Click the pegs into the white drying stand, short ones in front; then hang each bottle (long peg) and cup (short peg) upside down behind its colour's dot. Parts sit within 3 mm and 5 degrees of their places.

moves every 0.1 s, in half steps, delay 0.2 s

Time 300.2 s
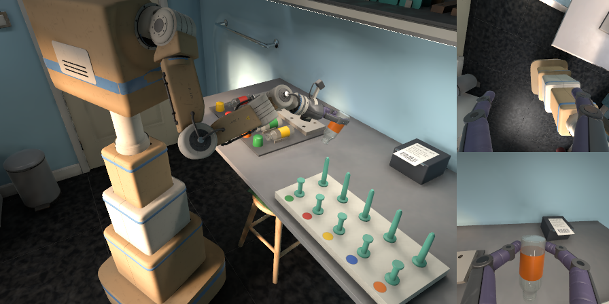C535 R584623470590539522527494404035t500474645i500526646e475611423 L401617588500600500580500439126t500575646i500426647e361536619

R523474392511510469500
R514474391511508469500
R503474389511506469500e477492484
R490472390510506468500e478492485
R484470392510506468500
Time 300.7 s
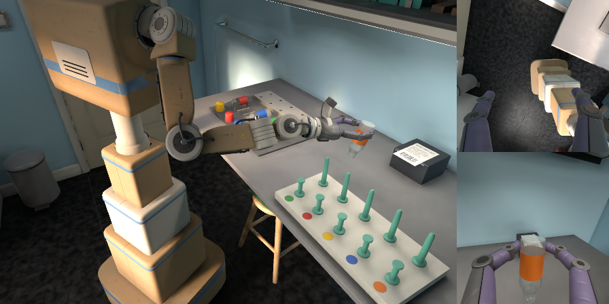C535 R591617442598512518518498402035t500474645i500526646e467609420 L401617588500600500580500439126t500575646i500426647e361536619

R482472398509504470500
R485476412508504474500
R487482433506504480500
R491488463503502488500
R494492484
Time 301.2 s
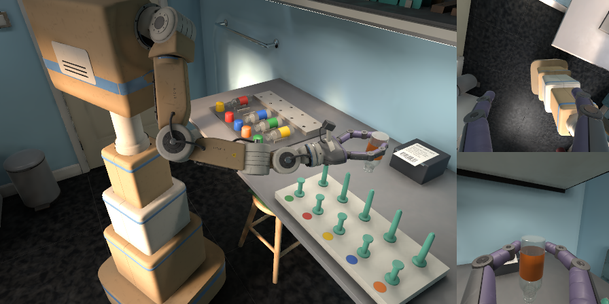C535 R588610416598486514514501401035t500474645i500526646e463607417 L401617588500600500580500439126t500575646i500426647e361536619

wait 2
R497496501
hold
R497494501
R498494503
R496496502
